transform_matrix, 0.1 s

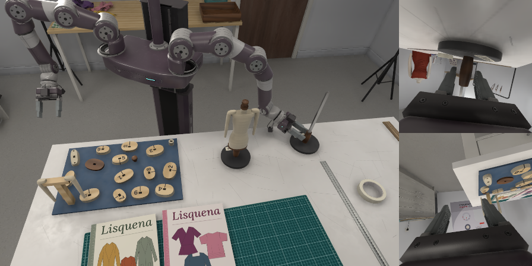R 399 -346 151, 71 35 -62, -45 89 0, 74. L -41 771 61, 13 93 -34, -99 13 0, 43. Base. Camera 938 629 975, -63 -26 -73, -39 92 1
right matrix: -0.549 -0.447 0.706 0.399 -0.278 0.894 0.350 -0.346 -0.788 -0.004 -0.616 0.151; gripper: 0.074
left matrix: -0.042 -0.991 0.126 -0.041 -0.338 0.133 0.932 0.771 -0.940 -0.004 -0.340 0.061; gripper: 0.043
base: 0.000 0.000 0.000

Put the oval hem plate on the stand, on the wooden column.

right matrix: -0.475 -0.677 0.563 0.420 -0.433 0.736 0.520 -0.293 -0.766 0.003 -0.643 0.132
left matrix: -0.076 -0.987 0.141 -0.041 -0.383 0.159 0.910 0.731 -0.921 0.015 -0.390 0.068
